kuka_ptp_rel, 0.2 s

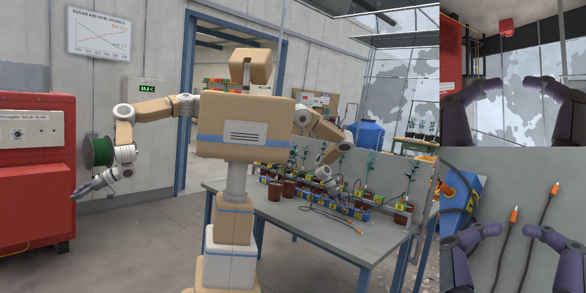R joints 17 70 -64 88 -83 -42 -23, 55 -618 62, -43 -49 -75, -76 65 1, 24, tips 0 -21 130, 0 20 131. L joints -66 64 -72 88 72 -66 65, -276 680 170, -18 84 -51, -98 -21 0, 25, tips 0 21 130, 0 -20 131. Torso joints 638. Base. Camera -1376 177 625, 98 -6 -18, -4 -100 9

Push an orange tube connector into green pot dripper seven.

R: PTP_REL {A1 10.11, A2 -7.04, A3 -15.22, A4 -11.95, A5 -0.17, A6 1.86, A7 2.86}
R: GRIP(24.6)
L: GRIP(24.6)
